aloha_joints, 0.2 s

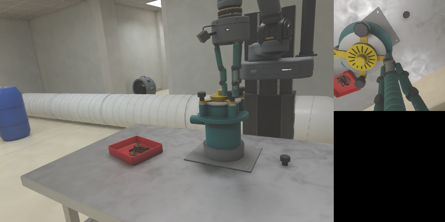R joints -24 34 27 99 -17 64 145, 568 0 992, 0 0 -100, -14 99 0, 25. Torso joints 778. Camera 1204 192 1104, -81 -54 -23, -54 84 -9
[-0.413, 0.586, 0.470, 1.728, -0.296, 1.109, 2.528, 0.20, 0.778]

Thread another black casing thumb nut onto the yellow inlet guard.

[-0.400, 0.569, 0.467, 1.736, -0.294, 1.102, 2.438, 0.31, 0.778]
